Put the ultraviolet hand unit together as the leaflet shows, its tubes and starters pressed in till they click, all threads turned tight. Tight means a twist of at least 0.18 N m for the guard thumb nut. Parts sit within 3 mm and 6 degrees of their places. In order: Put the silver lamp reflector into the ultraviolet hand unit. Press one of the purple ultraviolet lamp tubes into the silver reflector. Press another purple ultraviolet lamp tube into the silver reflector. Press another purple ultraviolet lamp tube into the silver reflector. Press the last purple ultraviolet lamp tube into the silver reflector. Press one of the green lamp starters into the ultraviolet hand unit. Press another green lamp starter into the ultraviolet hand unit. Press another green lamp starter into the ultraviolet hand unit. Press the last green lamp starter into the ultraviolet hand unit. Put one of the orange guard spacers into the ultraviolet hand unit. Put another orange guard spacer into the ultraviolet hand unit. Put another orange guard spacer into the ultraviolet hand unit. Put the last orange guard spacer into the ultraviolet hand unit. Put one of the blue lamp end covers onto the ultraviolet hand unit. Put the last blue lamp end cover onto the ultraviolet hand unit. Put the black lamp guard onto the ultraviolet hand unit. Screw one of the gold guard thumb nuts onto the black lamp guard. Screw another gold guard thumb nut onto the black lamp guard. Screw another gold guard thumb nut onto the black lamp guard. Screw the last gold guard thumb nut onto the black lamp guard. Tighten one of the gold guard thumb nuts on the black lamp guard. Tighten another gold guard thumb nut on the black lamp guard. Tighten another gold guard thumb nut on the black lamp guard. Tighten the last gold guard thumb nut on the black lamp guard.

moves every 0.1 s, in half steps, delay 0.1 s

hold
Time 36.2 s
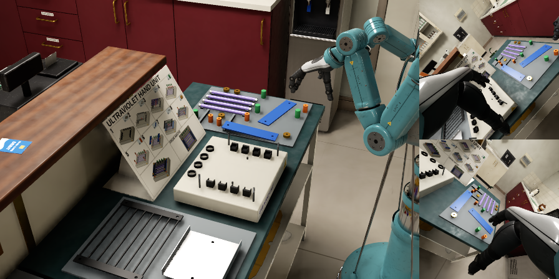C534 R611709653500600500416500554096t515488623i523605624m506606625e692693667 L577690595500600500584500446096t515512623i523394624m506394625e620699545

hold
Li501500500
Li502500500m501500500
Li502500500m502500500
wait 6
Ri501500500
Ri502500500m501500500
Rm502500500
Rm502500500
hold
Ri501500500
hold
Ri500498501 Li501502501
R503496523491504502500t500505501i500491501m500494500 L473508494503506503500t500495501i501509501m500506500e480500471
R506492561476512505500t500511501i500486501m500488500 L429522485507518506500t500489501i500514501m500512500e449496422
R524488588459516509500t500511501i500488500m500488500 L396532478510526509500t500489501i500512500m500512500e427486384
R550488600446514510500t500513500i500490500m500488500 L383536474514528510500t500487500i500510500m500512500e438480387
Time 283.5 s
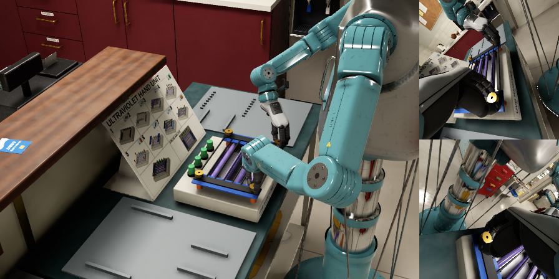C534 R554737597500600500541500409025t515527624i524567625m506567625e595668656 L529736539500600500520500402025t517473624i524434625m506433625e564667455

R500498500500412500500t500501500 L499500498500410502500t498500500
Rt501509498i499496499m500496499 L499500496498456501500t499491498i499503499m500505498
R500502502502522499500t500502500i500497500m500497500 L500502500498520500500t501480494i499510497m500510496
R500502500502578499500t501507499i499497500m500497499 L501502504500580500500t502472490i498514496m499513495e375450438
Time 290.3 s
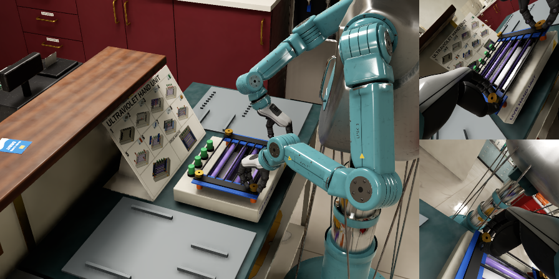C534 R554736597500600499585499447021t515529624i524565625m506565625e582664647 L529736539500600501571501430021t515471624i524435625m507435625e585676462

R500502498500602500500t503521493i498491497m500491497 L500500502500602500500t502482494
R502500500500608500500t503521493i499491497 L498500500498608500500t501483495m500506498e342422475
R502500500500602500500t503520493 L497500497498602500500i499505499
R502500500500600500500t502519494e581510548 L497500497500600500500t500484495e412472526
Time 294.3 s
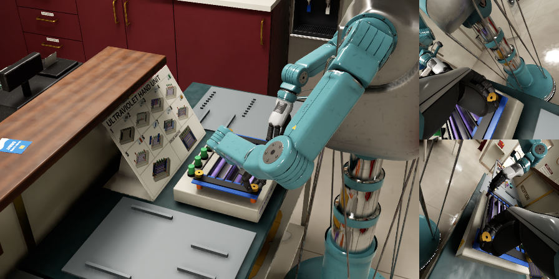C534 R554737597501600500428501430018t514531624i524564625m506564624e621674662 L528737539499600500415499447018t516468623i524436624m506435624e538663469

R501500496500622502500 L501500502498622500500
R500500498502610500500t502506498i500497499 L500500502498610500500t499489497i499504499m500505498
R500500500502566500500t501502500i500499500m500499500 L500500502498566500500t500497500i500501500m500501500
R500500500502508500500t500499500i500501500m500501500 L500500500498508500500t500501500i500499500m500499500
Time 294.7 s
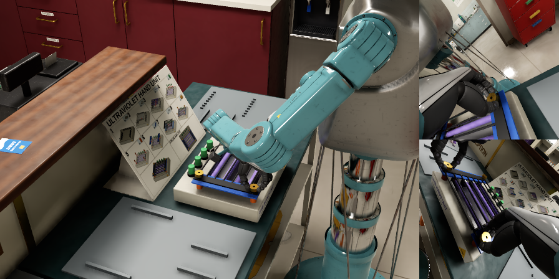C534 R554737597501600499400501501019t514530624i524564625m506564624e640687637 L528737539499600501402499522019t516469623i523436624m507435624e530665486

R500498498500444502500t500499500i500501500m500501500 L502498500498444500500t500501500i500499500m500499500
R500498498500400502500t500498500i500502500m500502500 L502498499500400498500i500499500
R500498502500382500500 L500498498502384499500e537490412
R500500502498380500500 L499498498502382500500
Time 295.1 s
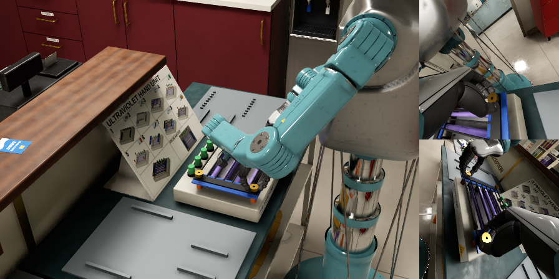C534 R554737596500600500409500458023t514528624i524566625m506566625e636684647 L529736539499600500403499477023t515471624i524434625m507434624e532665481

R499498504498384500500 L500500500502384500500m500501500
R499498504498388500500m500499500 L500500500502386500500
R497498503498390500500e399458511 L500500498502390500500
R498498501498394500500m500499500 L500498500502394500500
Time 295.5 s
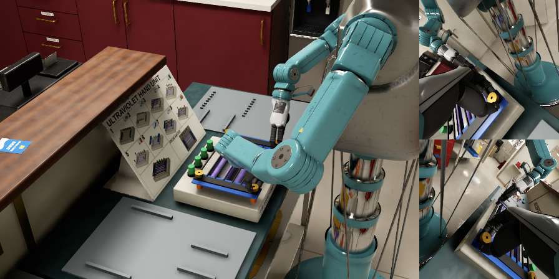C534 R554737597500600501470501405025t514527624i524567626m506567625e613670665 L528736539499600499451499413022t515471624i524433625m507434624e542662463

R499498498499396498500 L502498500502398499500e570506455
R499500498499398498500 L501498502504402501500
R499500498498398500500 L503500503502400500500m500502499e621554494
R500500498500394500500 L501500504502394500500
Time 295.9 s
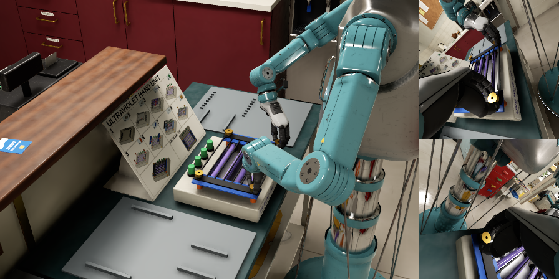C534 R554737597501600500542499409025t514527624i524567626m506566625e595666659 L529736539500600500520500402022t515471624i524434625m507434624e556663454

R500502500500394500500 L502502500502392500500t502498499i500501499m500501500
R500502500500430500500t501500500 L500502498500426502500t503497499i500502499m500499500
R500500500500472500500t501499500m501501500 Lt503496499i500502500
L500502500498494500500
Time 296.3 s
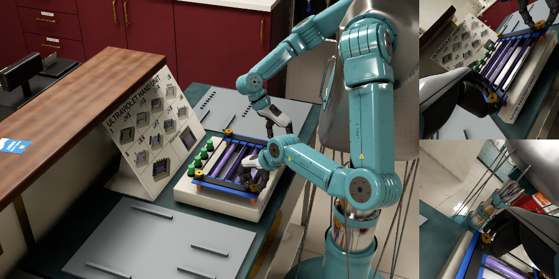C534 R554737597501600500586499448025t514527624i524567626m506566625e581663647 L529736539500600501573501431022t516471623i524435624m507434624e585676461

hold
Rm500501500 L500502500500500500500t501497499i499502500
Rt500502500i500499500m500499500 Lt499503501i500497501m500503501
R500502500500502500500t501508498i499495499m500497499 L500500502500502500500t499490497i499504499m500504499
R500502500500530500500t500502500i500497500m500499500 L500500502500530500500t501476492i498512497m499510497
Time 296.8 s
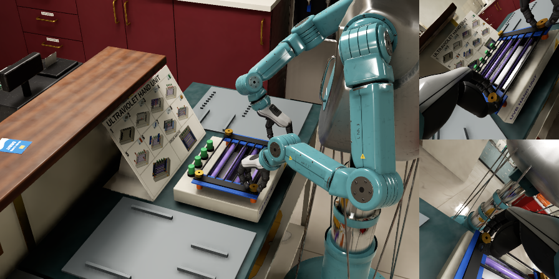C534 R554737597501600500586499449026t515526624i524567626m507567625e581663646 L529736539500600500573500432022t517471623i524434625m507434624e586677462

R500502500500576500500t500504499i500497499m500498499 L501500504500578500500t502474490i498513496m499510495
R500500502500604500500t502514496i499493498m499494498e572514568 L500500502500606500500t502478492i499509497m499509496
R500500502500606500500t504525491i498488496m499489496 L498500500500606500500t502477491e347424478
R501500502500602500500t504525491i498488496 L497500497500600500500
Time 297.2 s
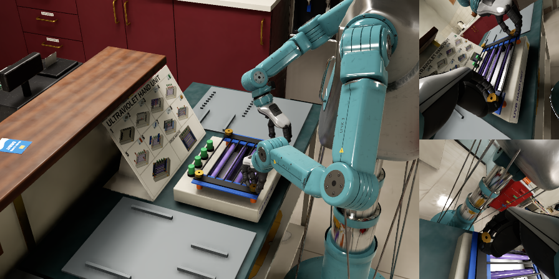C534 R554737597501600500556500417019t513529624i524564625m506564624e590665654 L529737539499600500536500407018t516469623i523437624m506436624e565667454

R504500501500602500500t504523492i498487496m500491497 L498500500500600498500t500478492e415476529
R502500500500602500500t504521493 L498500500500602498500t500480493m500508497
R502500499500604500500t505518494i498489496m500492497e601534509 L500500502500606498500t499483494
R502500499500608502500t505516496i499491498m500494498 L500500502500610500500t499484495i498508498m501507498
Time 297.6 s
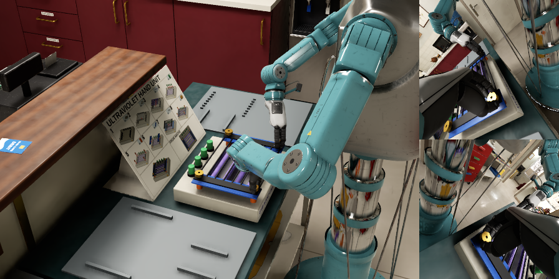C534 R554737597501600501486501401017t513531623i524564625m506563624e606668664 L529737539499600500466499406017t517468623i524436624m505435624e546660458

R502500499500614502500t504513496i499493498m500496498e613558457 L500500502500614500500t499485495
R503500497500618500500t504511497m500496499 L500500502498620500500i499507498
R501500496500622500500t503510497i499495498m500497499 L501500502498624500500t499486495
R501500496501624502500t504509498m500497499 L501500502498624500500m500507497
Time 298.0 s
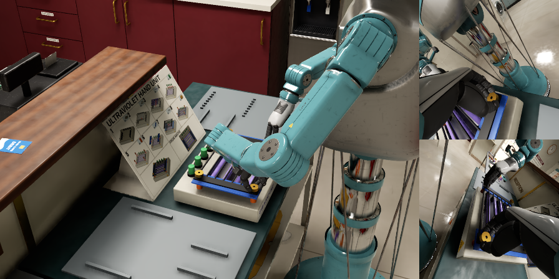C534 R554737597501600500419501441018t513530624i524564625m506563624e628679656 L528737539499600500409499460018t517468623i523436625m506435624e535664474

R502500499501602502500t502505499i500497500m500499500 L500500500498602500500t499492498i499504499m500504499
R502498499502556500500t500501500i500500501m500501500 L500500500498554500500t500499500i499500500m500501500
R500500498502494500500t500499500i500501500 L500498500498494500500t500501500i500499500m500499500
R499498498500432500500t500499500m500501500 L500498498500432500500i500498500m500498500
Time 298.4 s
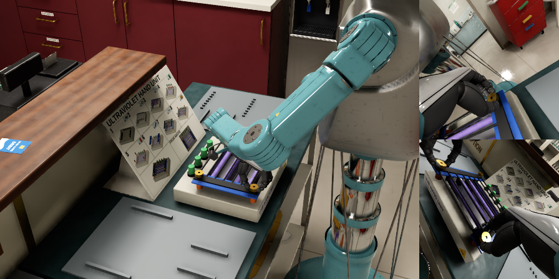C534 R554737597501600499400501504020t513530624i524565626m507564625e641688633 L529737539500600500403499525020t517470623i523435625m506435624e529665488

R500498498500394500500t501498500i500502500m500502500 L500498498500394500500
R500498500500382500500i500501500m500501500 L500498500500382500500
R500498502498382500500 L500498500502382500500e546486410
R499498506498382500500 L500500498502382500500m500501500
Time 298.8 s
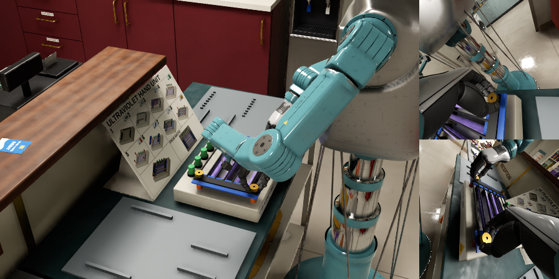C534 R554737596500600501417501444024t513527624i524566625m506566625e630680654 L528736539499600499407499463023t517471623i523433625m506433624e535665475

R497500505498384500500m500499500e388444537 L500500498502384500500
R497500503498388500500 L500500500502388500500i500501500m500502500
R500498500498392500500 L502498500504394501500t501499500
R498498500498398500500m500499499 L503498503504398501500m500502499e578512459
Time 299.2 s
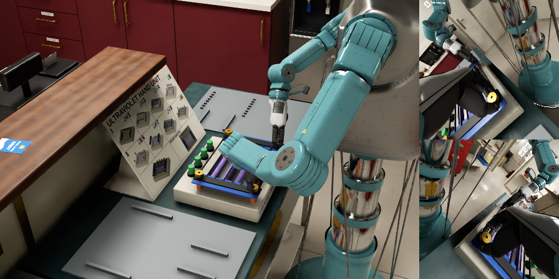C534 R554737597500600500484500401024t514527624i524566625m506566625e608668664 L529737539500600498464498407023t517471623i523433625m506433625e545661459

R499498498499400498500 L503498503504400501500
R499500498500398500500m500499499 L503500503502398500500m500502499e631562502
R500502500500390500500 L501500504502392500500m500501500
R500502500500402500500t501503500i500497500m500502501 L500502500500400502500t498502500i500503500m500502501
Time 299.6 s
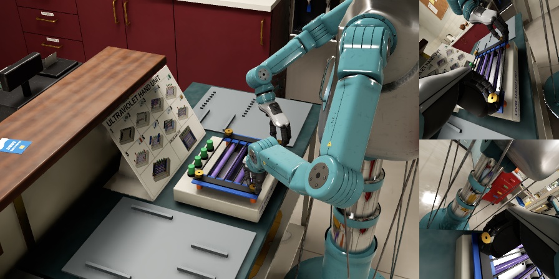C534 R554736597500600500555499416024t514527624i524567625m506566624e590665655 L529736539500600500535500406023t517472624i524434625m506435624e565667454

R500500500500444500500t502509498i499495499m500498500 L499502496500442502500t499492499m500502500
R500502500500502500500t503521494i498489497m500492498 L500502500500500502500t501478493i499509497m499509496
R500502500502564500500t504530488i498485495m499486495 L499502504498564501500t503471489i498513496m499513494
R500502500502600500500t504526490i498486495m499489496 L499502504498602500500t501480493i498509497m500508497
